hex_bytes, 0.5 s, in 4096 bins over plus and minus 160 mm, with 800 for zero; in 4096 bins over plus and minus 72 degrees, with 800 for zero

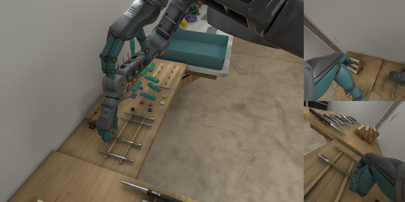R -163 652 536, 1 100 0, -34 0 -94, 4, tips 18 33 106, 18 61 108, 7 43 74, -10 40 66. L -55 246 431, 0 100 0, 79 0 61, 96, tips 15 12 123, 21 -106 124, 4 -106 125, -13 -107 122. Base. Camera 667, 0 65 76, 100 0 0

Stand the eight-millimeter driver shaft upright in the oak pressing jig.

80380385F800800800FE47FF83280080D7C1801800800800800800800800800800800800800000800800800800800800800800800800800800800800800
